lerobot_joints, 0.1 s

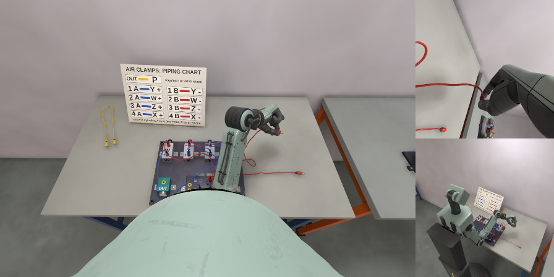R joints 14 13 119 -38 -85 -25, 554 -279 202, -18 -70 -70, 95 -30 5, 0, tips 19 44 148, 21 71 150, 8 54 76, -13 52 67. Torso joints 703. Base. Head 0 56. Camera 101 0 811, 56 0 -83, 0 -100 0
{"j1.pos": 13.7, "j2.pos": 12.6, "j3.pos": 119.4, "j4.pos": -37.9, "j5.pos": -84.9, "j6.pos": -25.0, "grip.pos": 0, "thumb_x.pos": 18.9, "thumb_y.pos": 44.5, "thumb_z.pos": 148.4, "index_x.pos": 21.3, "index_y.pos": 70.7, "index_z.pos": 150.1, "middle_x.pos": 8.5, "middle_y.pos": 54.4, "middle_z.pos": 75.9, "ring_x.pos": -13.5, "ring_y.pos": 52.3, "ring_z.pos": 66.8, "t1.pos": 703.1, "forward.pos": 0.0, "left.pos": 0.0, "turn_left.pos": 0.0, "pan.pos": 0.1, "tilt.pos": 56.0}

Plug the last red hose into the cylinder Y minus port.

{"j1.pos": 10.8, "j2.pos": 16.9, "j3.pos": 119.9, "j4.pos": -38.5, "j5.pos": -93.4, "j6.pos": -20.7, "grip.pos": 0, "thumb_x.pos": 22.2, "thumb_y.pos": 63.7, "thumb_z.pos": 141.8, "index_x.pos": 24.6, "index_y.pos": 51.6, "index_z.pos": 142.9, "middle_x.pos": 8.4, "middle_y.pos": 54.5, "middle_z.pos": 76.0, "ring_x.pos": -13.5, "ring_y.pos": 52.3, "ring_z.pos": 66.7, "t1.pos": 703.1, "forward.pos": 0.2, "left.pos": 0.0, "turn_left.pos": 0.0, "pan.pos": 0.1, "tilt.pos": 56.0}
